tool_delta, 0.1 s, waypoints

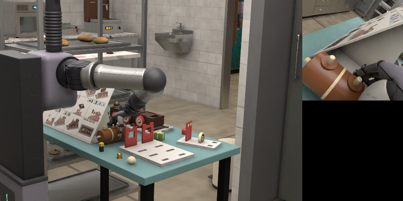R -141 574 1879, -20 97 -17, -67 0 74, 50, tips 13 11 104, 17 74 105, 3 74 105, -11 74 102. Base. Camera 615, 1 22 97, 100 -2 0

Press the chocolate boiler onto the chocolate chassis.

R502500492499500502486t501518497i500488500m500495500r500498500 B500500500
